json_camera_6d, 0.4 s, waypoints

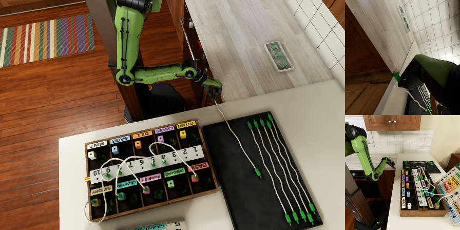R 210 -85 1123, 20 80 56, 96 -29 8, 0, tips 14 39 125, 16 54 126, 7 45 63, -10 43 56. Base. Camera 1934, -2 -43 -90
{"arm": {"position": [0.210, -0.085, 1.123], "rotation": [-0.221, -0.520, 0.825, 0.955, -0.287, 0.076], "gripper": 0.000, "thumb": [0.014, 0.039, 0.125], "index": [0.016, 0.054, 0.126], "middle": [0.007, 0.045, 0.063], "ring": [-0.010, 0.043, 0.056]}, "base": [0.000, 0.000, 0.000]}

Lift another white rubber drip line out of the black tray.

{"arm": {"position": [0.174, -0.111, 1.174], "rotation": [-0.267, -0.548, 0.793, 0.937, -0.340, 0.080], "gripper": 0.000, "thumb": [0.016, 0.053, 0.120], "index": [0.019, 0.038, 0.121], "middle": [0.007, 0.045, 0.063], "ring": [-0.010, 0.044, 0.056]}, "base": [0.000, 0.000, 0.000]}
